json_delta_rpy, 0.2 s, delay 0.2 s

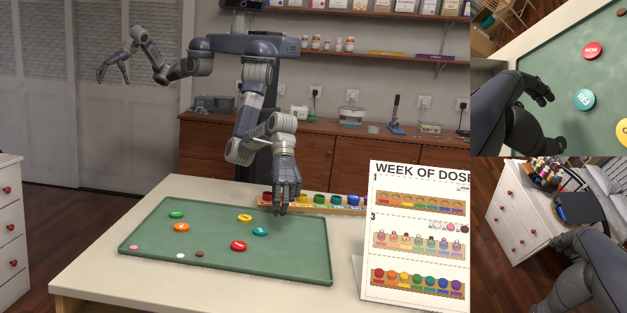R 420 -370 1101, 0 0 -100, 97 -26 0, 96, tips 15 -12 123, 21 106 124, 4 106 125, -13 107 122, -28 104 102. L 312 633 874, 0 -1 -100, -51 -86 1, 52, tips 15 -13 125, 24 -80 126, 6 -81 125, -10 -40 66, -21 -40 59. Base. Camera 1013 1368 1290, -57 -77 -27, -81 58 7

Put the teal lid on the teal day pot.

{"left": {"position": {"x": 10.8, "y": 0.3, "z": -13.9}}}
